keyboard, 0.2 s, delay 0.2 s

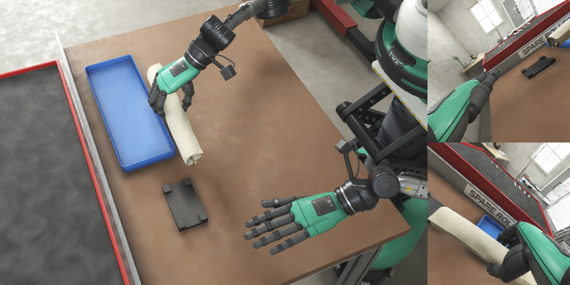R -99 850 757, -11 99 -4, -90 -11 -42, 39, tips 16 18 125, 21 73 126, 3 72 126, -13 70 122, -27 66 109. L 149 875 448, -37 93 -5, 88 37 31, 29, tips 56 -104 74, 27 -143 97, 4 -153 102, -18 -144 98, -40 -123 85. Base. Camera 948, 0 79 61, 100 0 0

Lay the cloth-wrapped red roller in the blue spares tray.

R> a38 f1 w21 q1 x15
